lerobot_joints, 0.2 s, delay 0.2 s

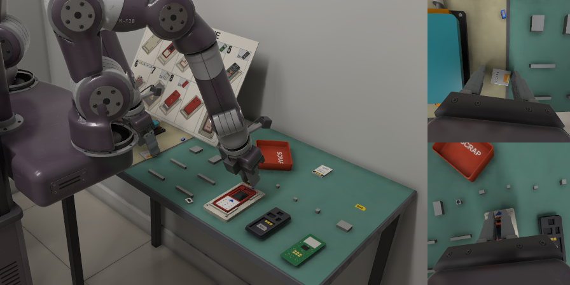R joints 27 -13 95 76 106 12 50, 395 -311 48, 46 -1 -89, -1 -100 1, 15. L joints -38 -4 88 79 90 -9 117, 341 13 26, 33 -5 -94, -18 -98 -1, 58. Torso joints 719. Base. Camera -434 -908 715, 66 57 -49, 68 -74 4
{"right_j1.pos": 27.2, "right_j2.pos": -12.9, "right_j3.pos": 95.3, "right_j4.pos": 75.6, "right_j5.pos": 105.7, "right_j6.pos": 12.2, "right_j7.pos": 49.9, "right_grip.pos": 16, "left_j1.pos": -38.4, "left_j2.pos": -4.4, "left_j3.pos": 87.8, "left_j4.pos": 79.4, "left_j5.pos": 89.6, "left_j6.pos": -9.4, "left_j7.pos": 117.0, "left_grip.pos": 62, "t1.pos": 719.3, "forward.pos": 0.0, "left.pos": 0.0, "turn_left.pos": 0.0}

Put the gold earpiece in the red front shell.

{"right_j1.pos": 27.9, "right_j2.pos": -11.4, "right_j3.pos": 95.3, "right_j4.pos": 75.7, "right_j5.pos": 110.7, "right_j6.pos": 13.2, "right_j7.pos": 43.9, "right_grip.pos": 15, "left_j1.pos": -38.4, "left_j2.pos": -4.5, "left_j3.pos": 87.8, "left_j4.pos": 79.4, "left_j5.pos": 89.6, "left_j6.pos": -9.4, "left_j7.pos": 117.1, "left_grip.pos": 62, "t1.pos": 719.3, "forward.pos": 0.0, "left.pos": 0.0, "turn_left.pos": 0.0}
